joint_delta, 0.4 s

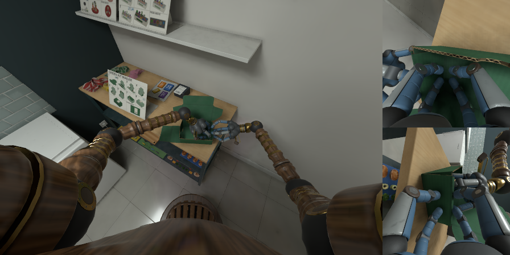R joints 64 36 -85 78 108 -75 -47, 630 -117 70, -2 95 -32, 70 24 67, 49, tips 0 -33 176, 37 1 178, 2 36 177, -30 2 174. L joints 39 52 -98 93 71 -56 8, 628 -68 29, 1 -57 -82, -73 56 -40, 26, tips 0 22 178, 23 0 178, -1 -23 179, -24 0 179. Torso joints 504. Base. Head 5 55. Camera 107 6 858, 57 5 -82, 9 -100 0

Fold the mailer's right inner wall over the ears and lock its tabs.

R498492497509498506505508t500495503i501499500m498502501r493497504 L489497504498500507501535t500507503i526483506m518472507r498501501 B500500500
